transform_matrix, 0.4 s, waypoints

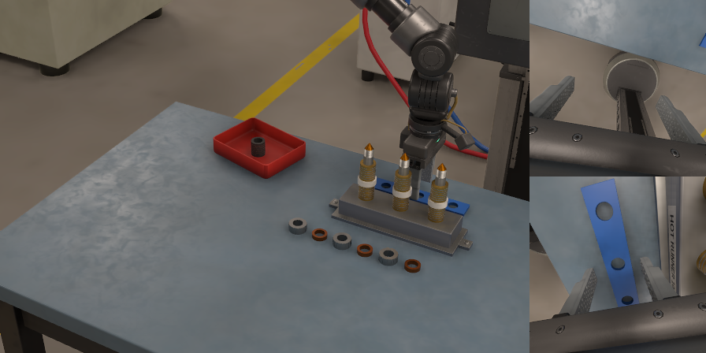R 445 -124 883, 0 0 -100, 100 -4 0, 59. L 346 215 1117, 0 0 -100, 0 -100 0, 110. Base. Camera 1846 272 1851, -74 -39 -55, -46 89 -1
right matrix: 0.041 0.999 0.000 0.445 0.999 -0.041 -0.003 -0.124 -0.003 0.001 -1.000 0.883; gripper: 0.059
left matrix: 1.000 0.001 0.000 0.346 0.001 -1.000 0.001 0.215 0.000 -0.001 -1.000 1.117; gripper: 0.110
base: 0.000 0.000 0.000

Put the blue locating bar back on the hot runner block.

right matrix: 0.041 0.999 0.000 0.445 0.999 -0.041 -0.002 -0.123 -0.002 0.000 -1.000 0.864
